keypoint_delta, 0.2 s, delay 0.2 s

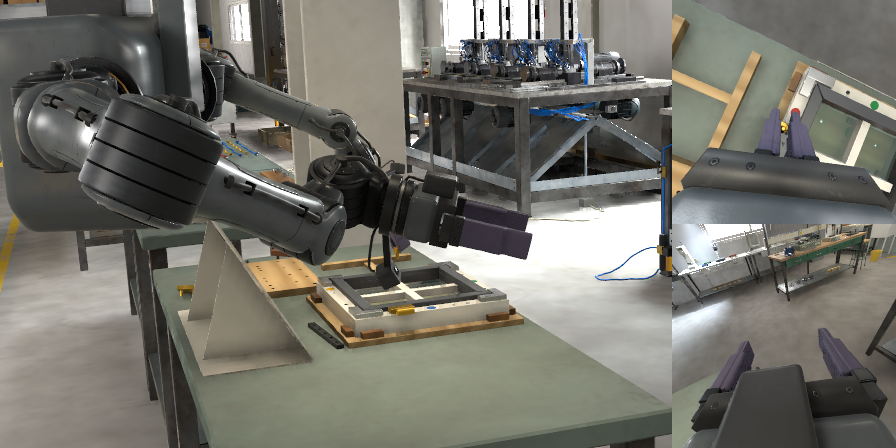R 188 244 1091, 96 26 -14, -15 0 -99, 94. L 107 469 2074, 41 89 22, 48 -1 -88, 14. Base. Camera 575, -1 20 98, 100 6 0

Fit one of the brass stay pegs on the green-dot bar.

R500500500500501501500501501 L584504461502497495523497473 B500500500
